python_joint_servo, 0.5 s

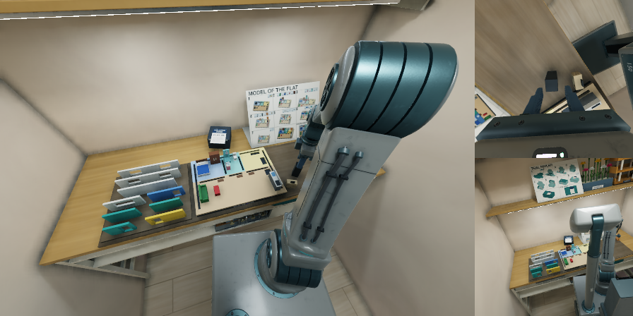R joints 12 12 -15 123 4 47 84, 412 -166 115, 0 0 -100, -92 39 0, 44. Torso joints 497. Base. Camera 1 143 645, 65 -6 -76, -9 -100 0
arm.servo_j([0.208, 0.201, -0.256, 2.140, 0.067, 0.813, 1.467])
arm.gripper.move(0.044)
torso.move(0.497)
base.move(0.000, 0.000, 0.000)

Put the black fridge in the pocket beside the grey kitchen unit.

arm.servo_j([0.214, 0.227, -0.265, 2.134, 0.073, 0.791, 1.487])
